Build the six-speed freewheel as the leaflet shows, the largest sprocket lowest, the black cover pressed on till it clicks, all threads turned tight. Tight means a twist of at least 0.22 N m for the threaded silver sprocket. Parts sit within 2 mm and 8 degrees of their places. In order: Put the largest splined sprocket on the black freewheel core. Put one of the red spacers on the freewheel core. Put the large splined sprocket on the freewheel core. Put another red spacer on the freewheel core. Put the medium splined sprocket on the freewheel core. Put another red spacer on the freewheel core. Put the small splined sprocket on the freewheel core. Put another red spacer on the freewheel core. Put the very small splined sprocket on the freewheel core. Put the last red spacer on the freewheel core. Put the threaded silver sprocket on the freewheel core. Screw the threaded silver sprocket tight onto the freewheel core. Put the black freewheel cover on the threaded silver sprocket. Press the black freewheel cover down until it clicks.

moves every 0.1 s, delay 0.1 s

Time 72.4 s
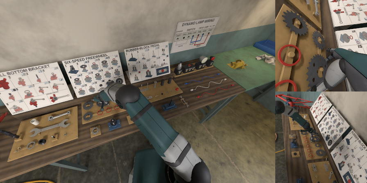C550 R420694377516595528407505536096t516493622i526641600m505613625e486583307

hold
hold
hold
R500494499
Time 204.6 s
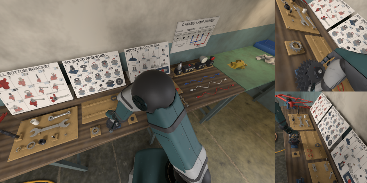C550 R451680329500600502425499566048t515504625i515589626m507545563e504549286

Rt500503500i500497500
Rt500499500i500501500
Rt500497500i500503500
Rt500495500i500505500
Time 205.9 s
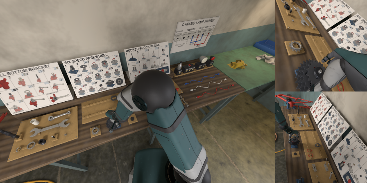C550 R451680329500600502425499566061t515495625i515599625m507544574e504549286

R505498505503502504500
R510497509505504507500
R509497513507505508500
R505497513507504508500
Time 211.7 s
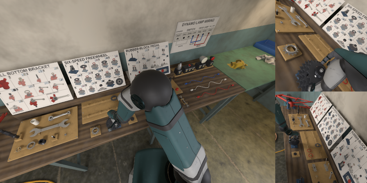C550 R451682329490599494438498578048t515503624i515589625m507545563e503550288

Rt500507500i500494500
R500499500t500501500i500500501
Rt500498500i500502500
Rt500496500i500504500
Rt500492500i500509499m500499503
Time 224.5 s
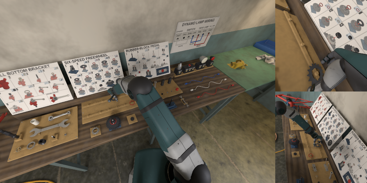C550 R442692390507599508432499574053t515500624i515593625m506543574e497579314

hold
hold
hold
Rt501505500i500495500
hold
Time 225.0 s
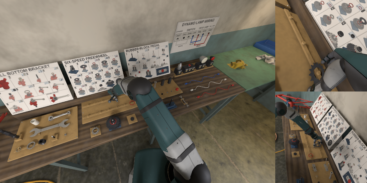C550 R442694390507599508432499574053t515500624i515593625m506543574e497581315

Ri500495500
Rt500505500i500495500
Rt500505500i500495500
Rt500505500i500495500
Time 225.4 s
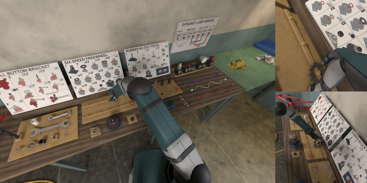C550 R442694390507599508432499574043t515506624i516585625m506543574e497581315

Rt500505500i500495500
Rt500501500i500499500
Rt500505500i500495500m500500499
Rt500508500i500492500m500500497
hold
Rt501509500i501492500m500500497
Rm500500497
Rm500500497
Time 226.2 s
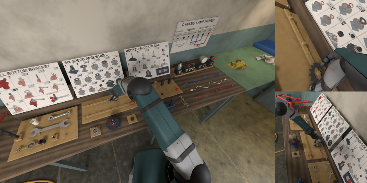C550 R442694390507599508432499574041t515507624i515582626m506543571e497581315

Rm500500497
R500498500
R500493500i500492499m500500497
R501487498
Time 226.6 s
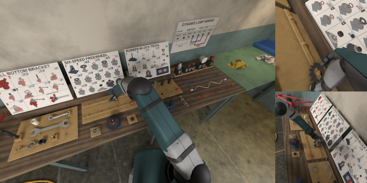C550 R442694390507599508432499574040t515507624i516582626m506543567e497580315

R501483493t500509500m500500497
R502479484500499500500
R503473475500498500500
R505469466500497500500m500501499
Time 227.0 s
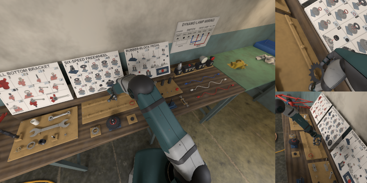C550 R442687386506599508432498573040t515507624i515582625m506543564e498574311

R506468461500497500500
R506474456499496500500
R506483451499495499500
R507491449499495499500
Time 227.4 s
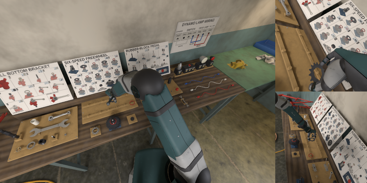C550 R445675370506599509428498570041t515507624i515582625m506544563e503559300

R507498447499494500500
R506502447499494500500
R506503448499494500500
R505503454499494500500
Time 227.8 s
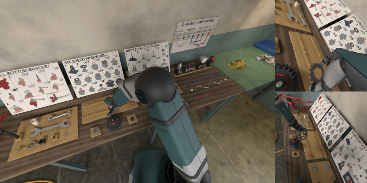C550 R448673349505599510423498563041t515507624i515582625m506544563e505550290

R504502463499495500500
R503502472499496499500
R502502479499497499500
R501500487500498500500
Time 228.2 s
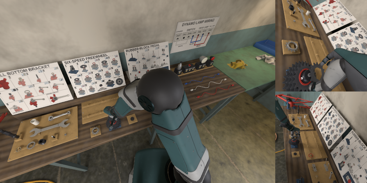C550 R450674331505599509418499557041t515507624i515582625m506544563e507546283

R499500494
hold
hold
hold
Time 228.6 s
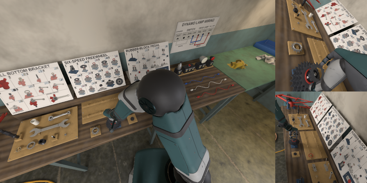C550 R450674329504599510417498556041t515507624i515582625m506544563e507545282

R500504499
R500508499499500499500
R500509500
R500507500
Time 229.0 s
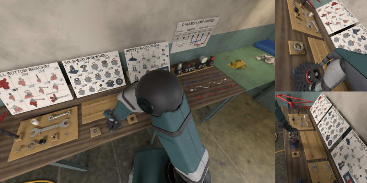C550 R450676329505599509417499556041t515507624i515582625m506544563e506546283

R500505500
R500503500
R500502500
R500502500
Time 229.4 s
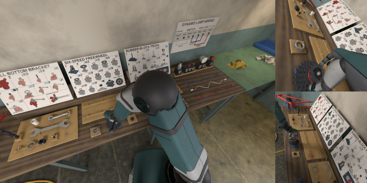C550 R450678329505599509417500556041t515507624i515582625m506544563e504548284

R500502500
R501502500
R500504500
R500505500
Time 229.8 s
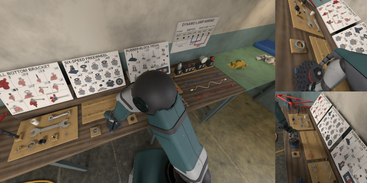C550 R450679329505599509417499556041t515507624i515582625m506544563e503548285

hold
R500501500
hold
hold
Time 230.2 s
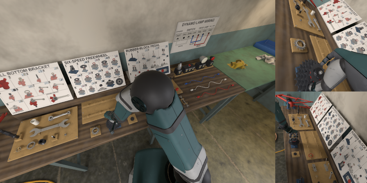C550 R450680329505599509417500556041t515507624i515582625m506544563e503549285

Rt500507500i501494500
Rt500502500i500498500
Rt500499500i500501500
Rt500497500i500503500
Rt500495500i500505500
Rt500491500i500511500m500499505
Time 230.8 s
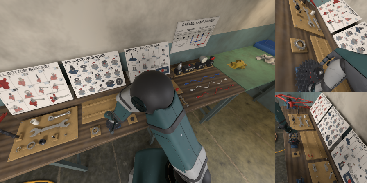C550 R450680329505599509417499556044t515505624i515584625m506544563e503549285

Rt500495500i500509500m500500506
Rt501499500i500505500m500501507
Rm500500506
Rm500499505
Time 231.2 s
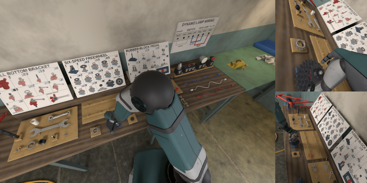C550 R450680329505599509417499556054t515499624i515593625m506544570e503549285

hold
Rm500500502
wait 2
R498499496501499501500
R496499492503498503500
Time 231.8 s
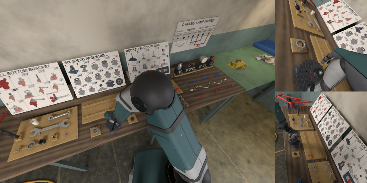C550 R450680329505599509417499556053t516500624i515593625m506544574e503549285

R493499490503498505500
R490499491503498505500
R489499494503498504500
R490499497502499504500
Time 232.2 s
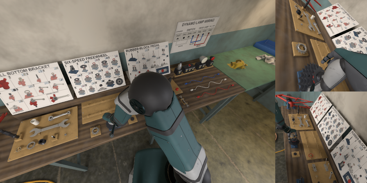C550 R446680325498599513416491553053t516500624i515593625m506544574e501549284

R493499502
R496500505
R500500505
R502500504500501500500t499501500
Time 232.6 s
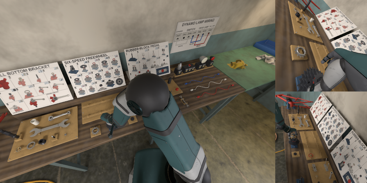C550 R444680326496599515416489553054t516499624i515593625m506544574e500550284

R505500504t497502500
R507500505500502500500t496503500
R508500507500502500500
R507500508501502500500t496505500
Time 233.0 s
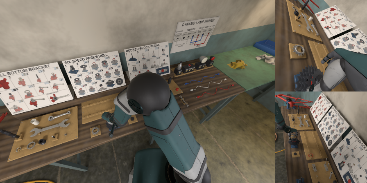C550 R446680328496599515417489554056t517498624i515593625m506544574e501550285

R505500506t496505501
R503500504500501500500t496506501
R501499503t497507501
Rt499507501
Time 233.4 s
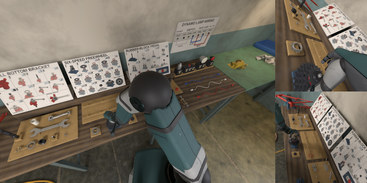C550 R448680330497599515418489557056t513498624i515593625m506544574e502550286

Rt500507501
R499500501t501508501
hold
Rt502509501
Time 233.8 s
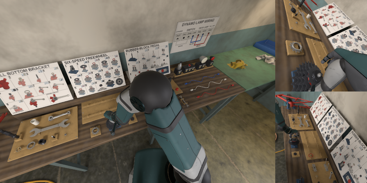C550 R448680330497599515418489557055t513498624i515593625m506544574e502550286

hold
hold
R502500499t502509501
R506499496t502510501
R506497496
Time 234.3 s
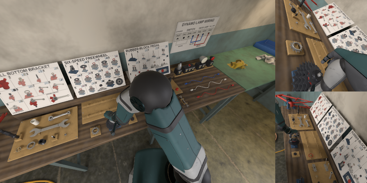C550 R449680330497599515418489557052t514501625i515593625m506544574e503549286

R503495498t502505500
Rt502502500
Rt501500500
Rt501499500
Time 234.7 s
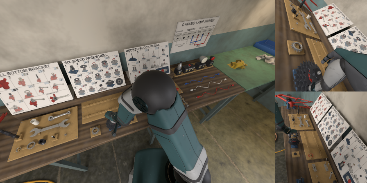C550 R450678329497599515418489557047t516506625i515593625m506544574e504548285

Rt501498500
R501500500t500497499
R501501500t500496499
R502502499t499496500
R504502497
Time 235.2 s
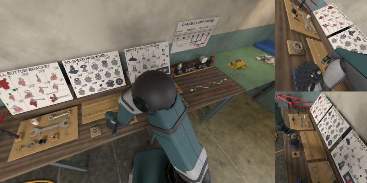C550 R451679329497599515418489557050t516503624i515593625m506544574e504548285

R506500496
R504499497500500501500
hold
R501500500500500500500
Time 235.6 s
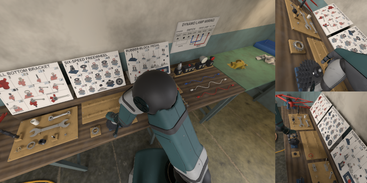C550 R452679327496599515419488557053t515500625i515593625m506544574e504548285

hold
hold
hold
R500492500t500510500i500495500
R501485502500501500500
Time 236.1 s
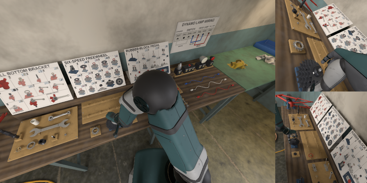C550 R453679327497599515419488557053t515500625i515593625m506544574e505547284

R506483512499504500500i500495500
R513487524497509500500t500502500i500495500
R519494537496512500500t500501500i500495500
R524499545496514500500t500501500
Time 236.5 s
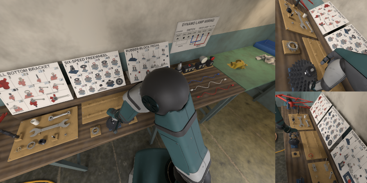C550 R455673332497599513422489562041t515510625i515587625m506544574e509545283

R527505548495515500500
R529510548495516500500t500502500i500496500m500500499
R529516546496515500500t500498500i500499500m500499500
R530520544496514500500t500503500i500496500m500500499
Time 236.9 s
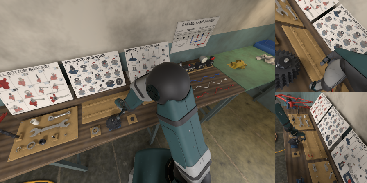C550 R465675351499600507438494578038t515510625i515583625m506544574e512547291

R529522542497513500500t500499500i500502500m500500501
R528522539498512501500
R524519532499509501500t500499500i500502500
R519515525500506500500
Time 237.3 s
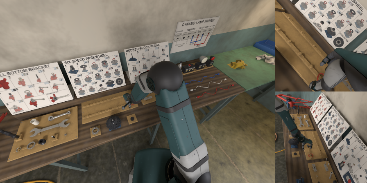C550 R476683368499600501454499589037t515511625i515583625m506543574e514555303

R514511518
R510507513501502500500
R506504507
R503501503500501500500
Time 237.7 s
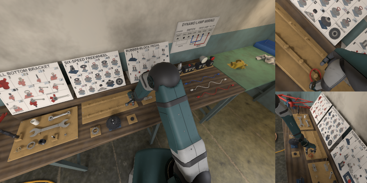C550 R482688376499600501460499592038t515510625i515583625m506543575e515560310

hold
hold
R501505499
R501510499
